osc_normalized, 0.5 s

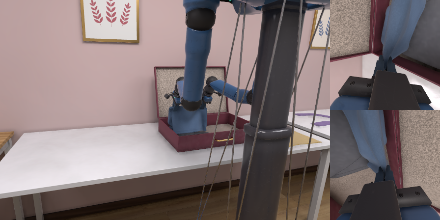R 597 -93 207, 53 0 -85, 85 0 53, 8. L 598 111 206, 53 0 -85, -85 0 -53, 12. Base. Camera -757 638 566, 92 -31 -25, -32 -95 2

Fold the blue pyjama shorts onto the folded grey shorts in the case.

[-0.121, -0.001, -0.129, -0.006, 0.031, 0.001, 0.88, -0.117, 0.002, -0.129, -0.006, 0.034, 0.001, 0.87, 0.000, 0.000, 0.000]
